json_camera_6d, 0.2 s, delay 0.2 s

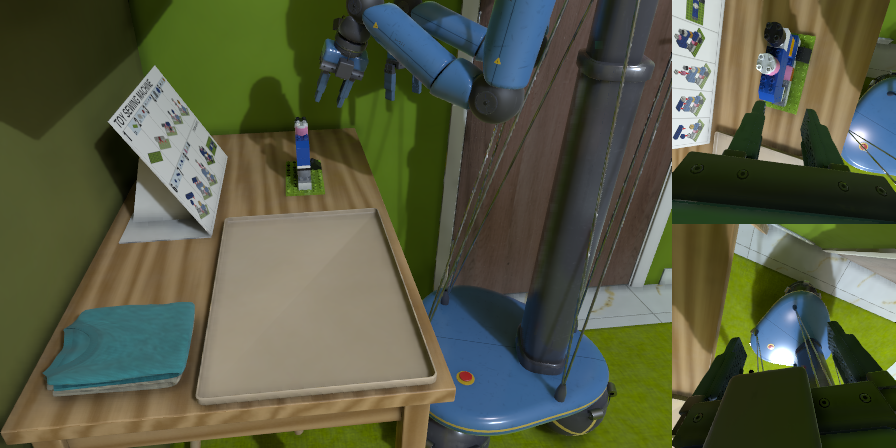R 189 -370 1426, 2 86 51, 78 -33 53, 94. L -15 -288 1157, -32 66 68, 95 19 26, 41. Base. Camera 574, -2 -86 -51
{"right": {"position": [0.189, -0.370, 1.426], "rotation": [-0.621, -0.387, 0.682, 0.784, -0.327, 0.528], "gripper": 0.094}, "left": {"position": [-0.015, -0.288, 1.157], "rotation": [-0.043, -0.729, 0.683, 0.946, 0.191, 0.263], "gripper": 0.041}, "base": [0.000, 0.000, 0.000]}

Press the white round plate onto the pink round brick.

{"right": {"position": [0.189, -0.370, 1.426], "rotation": [-0.621, -0.388, 0.681, 0.784, -0.328, 0.528], "gripper": 0.094}, "left": {"position": [-0.013, -0.288, 1.156], "rotation": [-0.039, -0.738, 0.674, 0.941, 0.200, 0.272], "gripper": 0.041}, "base": [0.000, 0.000, 0.000]}
